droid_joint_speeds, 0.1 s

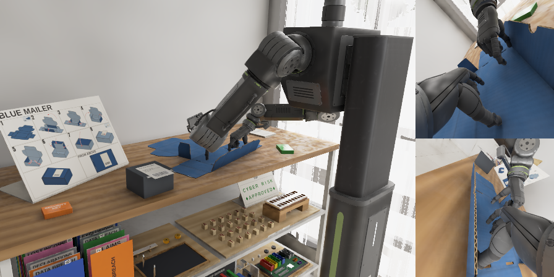R joints 31 29 -50 84 71 -56 -48, 485 -65 18, 1 6 -100, 23 97 7, 41, tips 13 3 98, 13 77 99, 5 37 62, -8 34 55, -18 33 50. L joints 31 23 -46 78 62 -47 -37, 537 47 20, 8 -13 -99, -48 86 -15, 51, tips 13 5 104, 13 -81 105, 5 -37 63, -8 -34 55, -17 -33 50. Torso joints 797. Base. Camera -535 965 487, 74 -62 -27, -64 -77 2

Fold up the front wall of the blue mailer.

[-0.11, 0.07, -0.03, 0.24, -0.12, 0.03, 0.18, 0.48, 0.000, 0.000, 0.000, 0.000, 0.000, 0.000, 0.000, 0.000, 0.000, 0.000, 0.000, 0.000, 0.000, 0.000, 0.000, 0.06, -0.01, -0.02, -0.14, 0.33, -0.09, -0.47, 0.38, 0.000, 0.000, 0.000, 0.000, 0.000, 0.000, 0.000, 0.000, 0.000, 0.000, 0.000, 0.000, 0.000, 0.000, 0.000, 0.000, 0.000, 0.000, 0.00]
